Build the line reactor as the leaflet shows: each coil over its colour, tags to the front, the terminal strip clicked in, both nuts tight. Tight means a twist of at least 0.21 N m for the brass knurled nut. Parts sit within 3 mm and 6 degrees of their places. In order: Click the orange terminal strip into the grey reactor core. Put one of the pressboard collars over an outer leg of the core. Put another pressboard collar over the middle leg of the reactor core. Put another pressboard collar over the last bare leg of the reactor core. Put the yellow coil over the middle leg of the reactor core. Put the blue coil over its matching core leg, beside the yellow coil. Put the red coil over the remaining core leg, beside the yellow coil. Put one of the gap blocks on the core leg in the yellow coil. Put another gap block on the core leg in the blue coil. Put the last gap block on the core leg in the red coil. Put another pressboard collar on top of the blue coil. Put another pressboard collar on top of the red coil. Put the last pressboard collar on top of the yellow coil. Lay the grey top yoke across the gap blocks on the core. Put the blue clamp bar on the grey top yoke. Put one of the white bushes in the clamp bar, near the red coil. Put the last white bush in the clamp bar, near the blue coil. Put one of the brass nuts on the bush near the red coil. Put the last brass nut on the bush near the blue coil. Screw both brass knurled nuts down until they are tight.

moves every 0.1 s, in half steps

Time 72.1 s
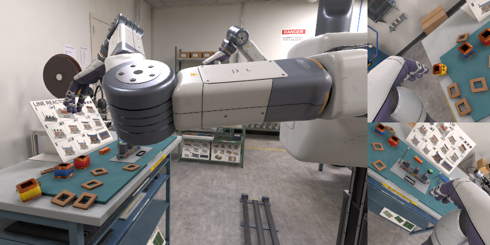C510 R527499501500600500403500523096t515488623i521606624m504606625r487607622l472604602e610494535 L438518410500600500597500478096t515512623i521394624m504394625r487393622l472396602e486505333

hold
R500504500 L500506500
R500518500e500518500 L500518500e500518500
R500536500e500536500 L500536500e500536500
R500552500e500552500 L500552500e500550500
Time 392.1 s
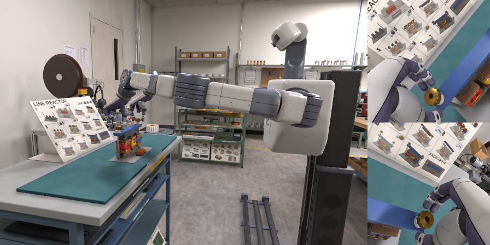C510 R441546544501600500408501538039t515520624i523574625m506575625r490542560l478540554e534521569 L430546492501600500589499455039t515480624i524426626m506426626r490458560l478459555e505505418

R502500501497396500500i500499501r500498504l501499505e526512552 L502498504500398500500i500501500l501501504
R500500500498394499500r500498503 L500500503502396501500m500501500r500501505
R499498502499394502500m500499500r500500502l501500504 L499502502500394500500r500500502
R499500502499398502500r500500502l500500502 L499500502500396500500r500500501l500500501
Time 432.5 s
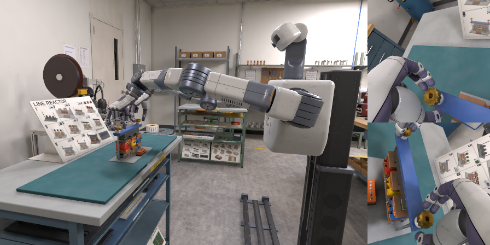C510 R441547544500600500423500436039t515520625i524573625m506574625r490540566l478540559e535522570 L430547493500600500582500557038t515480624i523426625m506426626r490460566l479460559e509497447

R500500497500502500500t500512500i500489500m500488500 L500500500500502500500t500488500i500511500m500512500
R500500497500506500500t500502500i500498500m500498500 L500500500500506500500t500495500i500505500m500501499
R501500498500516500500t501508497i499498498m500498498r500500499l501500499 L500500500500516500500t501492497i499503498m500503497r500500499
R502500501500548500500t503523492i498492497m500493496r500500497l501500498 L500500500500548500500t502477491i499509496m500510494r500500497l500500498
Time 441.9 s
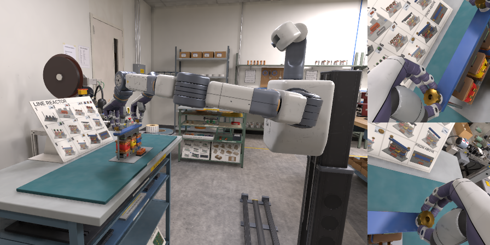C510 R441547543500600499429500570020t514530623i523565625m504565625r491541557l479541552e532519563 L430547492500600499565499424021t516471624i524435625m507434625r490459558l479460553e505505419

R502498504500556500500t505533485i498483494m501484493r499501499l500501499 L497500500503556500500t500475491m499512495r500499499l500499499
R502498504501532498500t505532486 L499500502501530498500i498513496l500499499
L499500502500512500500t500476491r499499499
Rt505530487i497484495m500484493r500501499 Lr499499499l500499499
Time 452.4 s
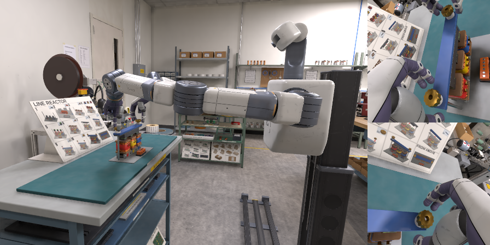C510 R441547543500600500422500563050t515515625i523579625m506580625r490540566l479539559e533520565 L430547492500600500537500407050t515486624i524421625m506421625r490459564l479461558e504510426

R500482500 L500482500
R500460500 L501460498r500501501
R506432505 L504432493r500501501
R514414512 L506414484e505448504
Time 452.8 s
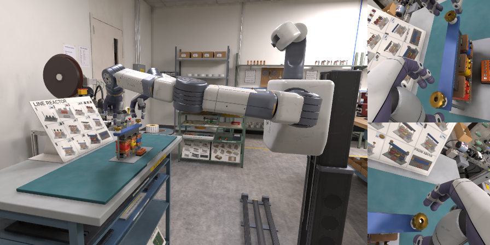C510 R442541544500600500422500563050t515515625i523579625m506580625r490540566l479539560e532517564 L430540492500600500537500407050t515486624i524421625m506421625r490460566l478461559e505507427

R526406522 L512408468
R538410533 L517410454
R545422542 L522422439
R548430545 L521428436
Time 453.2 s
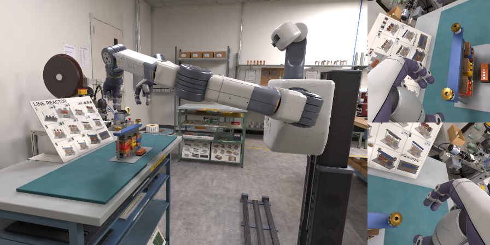C510 R448523549500600500422500563050t515515625i523579625m506580625r490540566l479539560e535509569 L433523484500600500537500407050t515486624i524421625m506421625r490460566l478461559e506498421

R541444538 L519444445
R533456529e517476529 L516458458
R520474517 L510476477
hold
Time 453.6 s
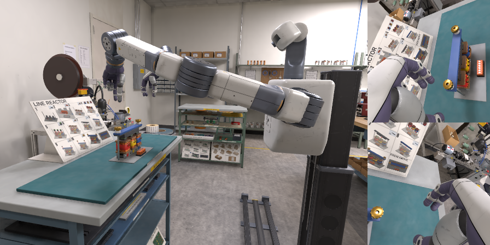C510 R455514556499600500422500563050t515515625i523579625m506580625r490540566l479539560e538505576 L436515475500600500537500407050t515486624i524421625m506421625r490460566l478461559e508494413

hold
hold
hold
R500500500
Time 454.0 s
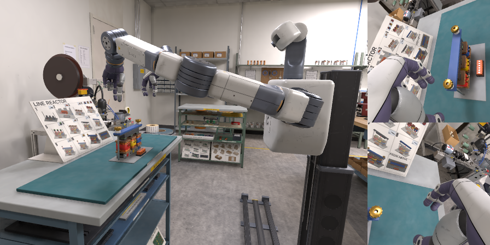C510 R455514556500600500422500563050t515515625i523579625m506580625r490540566l479539560e539505576 L436515475500600500537500407050t515486624i524421625m506421625r490460566l478461559e508494413

hold
R498500499
hold
hold
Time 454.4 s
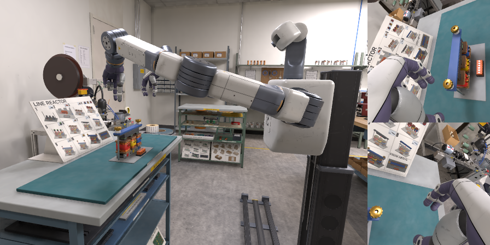C510 R454514556500600500422500563050t515515625i523579625m506580625r490540566l479539560e538505575 L436515475500600500537500407050t515486624i524421625m506421625r490460566l478461559e508494413

hold
hold
hold
hold
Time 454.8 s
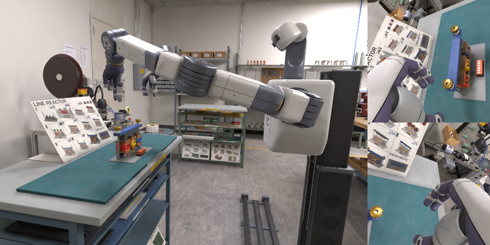C510 R454514556500600500422500563050t515515625i523579625m506580625r490540566l479539560e538505575 L436514475500600500537500407050t515486624i524421625m506421625r490460566l478461559e508494413

hold
hold
hold
hold
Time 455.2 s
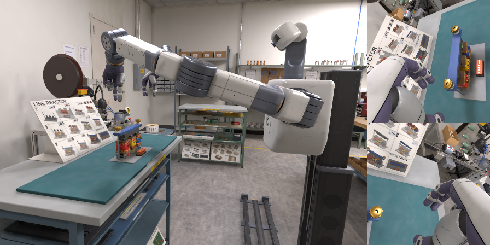C510 R454514556500600500422500563050t515515625i523579625m506580625r490540566l479539560e538505575 L436514475500600500537500407050t515486624i524421625m506421625r490460566l478461559e508494413

done
